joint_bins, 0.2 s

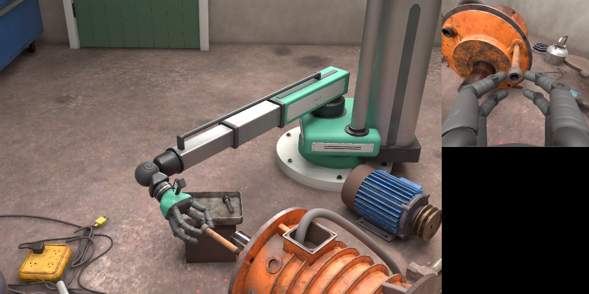R joints -48 204 204 72 -89 -9, 474 819 265, -69 65 -31, 64 76 16, 28, tips 18 -22 147, 18 22 146, -18 22 146, -18 -22 146. Torso joints 12. Camera 349 1907 1184, 6 -86 -51, -100 -6 -1

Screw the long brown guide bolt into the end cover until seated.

128 131 131 130 128 42 56 128 128 128 128 128 128 128 128 128 128 128 128 128
